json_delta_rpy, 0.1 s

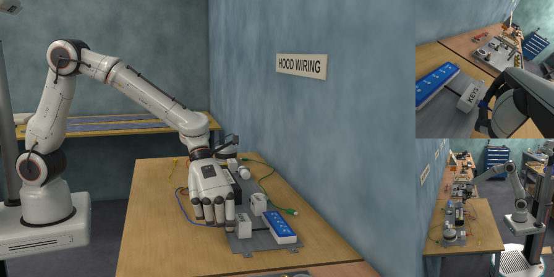R 544 -372 19, 14 -3 -99, -10 -99 2, 3, tips 26 48 154, 26 82 157, 9 64 89, -14 61 79, -31 59 72. Base. Camera 251 -1172 483, 29 93 -24, 95 -30 -2

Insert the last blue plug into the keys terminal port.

{"arm": {"position": {"x": 1.1, "y": -0.4, "z": 0.4}, "rotation": {"roll": 0.0, "pitch": -0.4, "yaw": -0.5}, "grip": 0.00}}
